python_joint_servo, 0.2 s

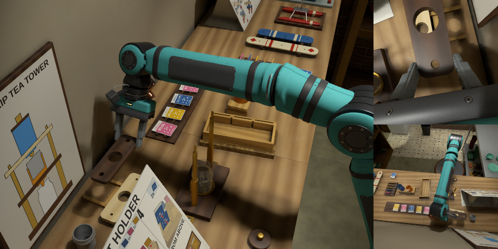R joints -34 21 77 25 85 81, 669 522 144, -27 32 -91, 76 65 1, 55. Base. Camera -120 723 918, 67 -32 -67, -43 -90 0
arm.servo_j([-0.592, 0.359, 1.346, 0.434, 1.486, 1.405])
arm.gripper.move(0.055)
base.move(0.000, 0.000, 0.000)

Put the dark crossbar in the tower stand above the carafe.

arm.servo_j([-0.558, 0.284, 1.354, 0.429, 1.572, 1.385])
arm.gripper.move(0.045)
